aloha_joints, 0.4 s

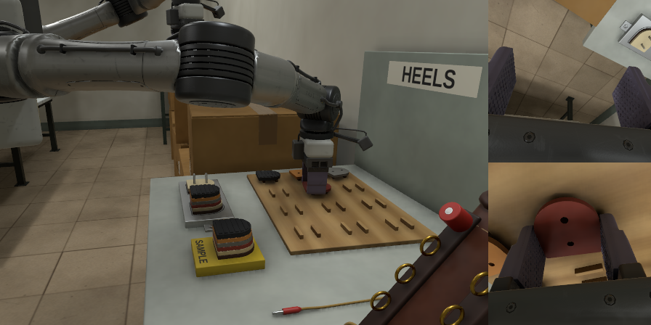R joints 93 53 -108 83 94 -75 58, 580 -393 808, 0 0 -100, -50 -87 0, 53. L joints 113 11 -86 93 113 -97 84, 447 -41 1083, 0 0 -100, 0 -100 0, 94. Torso joints 200. Base. Camera 63 -974 1091, 49 82 -30, 86 -51 0
[1.970, 0.194, -1.503, 1.618, 1.972, -1.691, 1.462, 1.00, 1.631, 0.927, -1.886, 1.440, 1.643, -1.312, 1.018, 0.56, 0.200, 0.000, 0.000, 0.000]

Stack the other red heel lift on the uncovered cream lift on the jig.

[1.970, 0.194, -1.503, 1.618, 1.972, -1.690, 1.462, 1.00, 1.643, 0.937, -1.883, 1.466, 1.642, -1.325, 1.033, 0.45, 0.200, 0.000, 0.000, 0.000]
